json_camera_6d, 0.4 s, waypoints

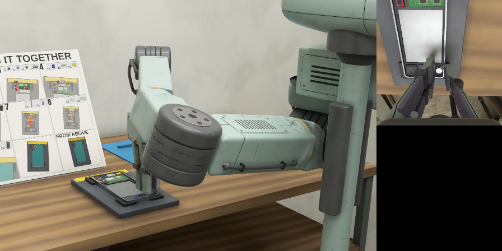R -79 117 1235, -4 97 24, 82 -11 56, 16. Base. Camera 477, 3 -97 -26
{"arm": {"position": [-0.079, 0.117, 1.235], "rotation": [-0.574, -0.218, 0.790, 0.818, -0.109, 0.565], "gripper": 0.016}, "base": [0.000, 0.000, 0.000]}

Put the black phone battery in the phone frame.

{"arm": {"position": [-0.078, 0.098, 1.240], "rotation": [-0.599, -0.214, 0.772, 0.800, -0.116, 0.588], "gripper": 0.016}, "base": [0.000, 0.000, 0.000]}
